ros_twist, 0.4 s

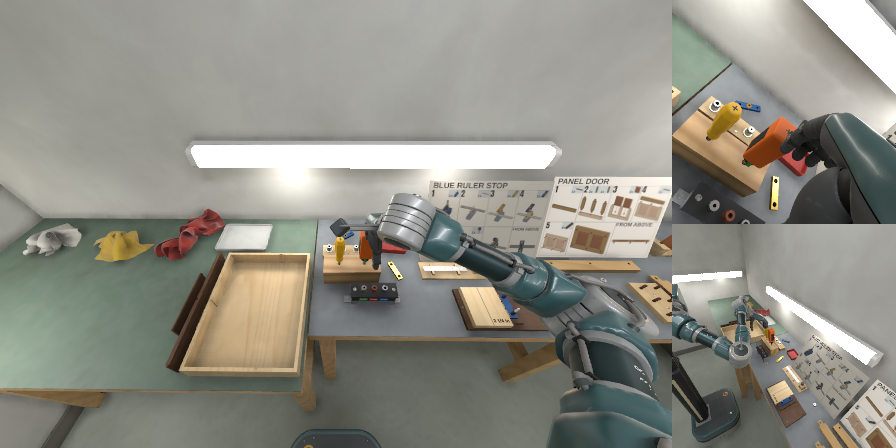R 486 -93 270, 0 -1 -100, 100 4 0, 76, tips 15 1 124, 21 92 126, 4 93 125, -12 93 122, -28 95 107. Base. Head 0 45. Camera 134 -4 711, 70 0 -71, 0 -100 0

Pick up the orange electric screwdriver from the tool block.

twist: {linear: {x: 0.192, y: -0.001, z: -0.044}, angular: {x: -0.03, y: -0.01, z: -0.10}}
gripper: {position: 0.059}
thumb: {thumb_x: 0.000, thumb_y: 0.007, thumb_z: 0.000}
index: {index_x: 0.000, index_y: -0.005, index_z: 0.001}
middle: {middle_x: 0.000, middle_y: -0.007, middle_z: 0.000}
ring: {ring_x: 0.000, ring_y: -0.011, ring_z: 0.000}
little: {little_x: 0.000, little_y: -0.009, little_z: 0.001}
cmd_vel: {linear: {x: 0.000, y: 0.000}, angular: {z: 0.000}}
head: {pan: 0.00, tilt: 0.00}
